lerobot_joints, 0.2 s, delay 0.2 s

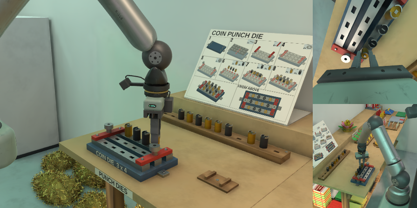R joints 25 35 -16 109 15 38 2, 425 -302 71, 0 0 -100, 80 60 0, 22. Torso joints 474. Base. Camera -116 -861 405, 67 69 -29, 72 -69 1
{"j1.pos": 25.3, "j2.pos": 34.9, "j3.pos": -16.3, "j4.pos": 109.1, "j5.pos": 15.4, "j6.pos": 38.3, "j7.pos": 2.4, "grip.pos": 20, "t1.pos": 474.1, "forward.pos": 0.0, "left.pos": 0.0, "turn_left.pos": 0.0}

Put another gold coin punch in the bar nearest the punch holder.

{"j1.pos": 25.5, "j2.pos": 35.5, "j3.pos": -16.1, "j4.pos": 109.2, "j5.pos": 15.7, "j6.pos": 37.6, "j7.pos": 2.2, "grip.pos": 33, "t1.pos": 474.1, "forward.pos": 0.0, "left.pos": 0.1, "turn_left.pos": 0.0}
